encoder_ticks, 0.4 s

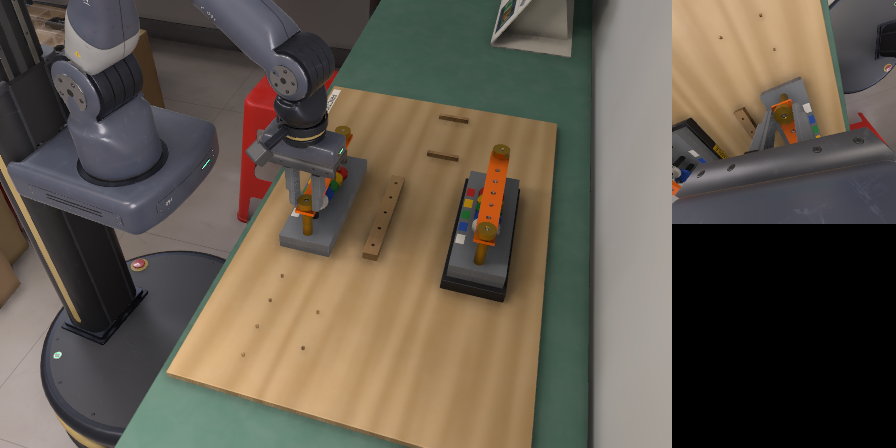R joints 6 26 96 0 57 83, 460 -43 911, 0 1 -100, -100 -1 0, 27. Torso joints 447. Base. Camera 773 -647 1521, -29 66 -70, 92 40 0
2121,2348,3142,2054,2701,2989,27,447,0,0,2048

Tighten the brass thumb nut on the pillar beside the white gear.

2122,2349,3143,2057,2699,3570,0,447,0,0,2048
